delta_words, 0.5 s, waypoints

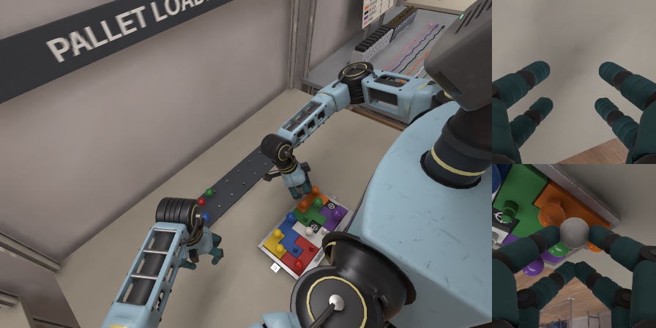R 134 693 468, 42 91 0, 3 -1 100, 20, tips 19 -17 131, 19 18 131, -19 6 131, -19 -5 131. L -165 642 238, 0 100 0, 98 0 20, 40, tips 18 28 131, 19 -28 131, -19 -28 131, -19 28 131. Base. Camera 1651, -6 76 65, 100 8 0

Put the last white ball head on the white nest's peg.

R right 65 down 7 near 119 cw 11 tipright 1 close 15t500510497i500485494m500487493r500514493 Lt500500500i500500500m500500500r500501500 B500500500
